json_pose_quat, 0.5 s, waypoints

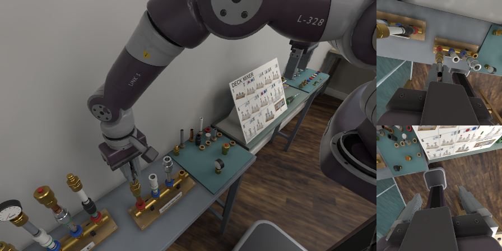R 327 -124 383, 0 0 -100, 0 -100 0, 94. L 449 474 242, 0 0 -100, 0 -100 0, 14. Base. Camera 124 585 677, 54 -53 -65, -69 -72 1
{"right": {"position": [0.327, -0.124, 0.383], "rotation": [0.001, 1.000, 0.000, -0.001], "gripper": 0.094}, "left": {"position": [0.449, 0.474, 0.242], "rotation": [0.000, -1.000, 0.001, -0.001], "gripper": 0.014}, "base": [0.000, 0.000, 0.000]}

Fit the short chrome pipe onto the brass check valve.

{"right": {"rotation": [0.000, 1.000, 0.000, -0.001]}, "left": {"position": [0.450, 0.474, 0.227], "gripper": 0.000}}
